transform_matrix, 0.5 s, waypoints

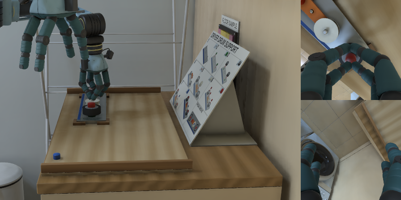R 570 -19 305, 0 0 -100, 0 100 0, 112, tips 19 -66 131, 19 66 131, -19 66 131, -19 -66 131. L 332 417 88, 0 5 -100, 100 -9 0, 0, tips 19 5 130, 19 -8 131, -19 -5 130, -19 8 130. Base. Camera 1146 -657 473, -47 83 -29, 87 50 1
right matrix: -1.000 0.001 -0.002 0.570 0.001 1.000 -0.002 -0.019 0.002 -0.002 -1.000 0.305; gripper: 0.112; thumb: 0.019 -0.066 0.131; index: 0.019 0.066 0.131; middle: -0.019 0.066 0.131; ring: -0.019 -0.066 0.131
left matrix: 0.085 0.996 0.002 0.332 0.995 -0.085 0.049 0.417 0.050 -0.002 -0.999 0.088; gripper: 0.000; thumb: 0.019 0.005 0.130; index: 0.019 -0.008 0.131; middle: -0.019 -0.005 0.130; ring: -0.019 0.008 0.130
base: 0.000 0.000 0.000

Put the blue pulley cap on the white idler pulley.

right matrix: -1.000 0.001 -0.002 0.570 0.001 1.000 -0.003 -0.020 0.002 -0.003 -1.000 0.305
left matrix: 0.085 0.996 0.003 0.401 0.995 -0.085 0.050 0.231 0.050 -0.001 -0.999 0.103; gripper: 0.029; thumb: 0.019 0.022 0.131; index: 0.019 -0.021 0.131; middle: -0.019 -0.021 0.131; ring: -0.019 0.022 0.131
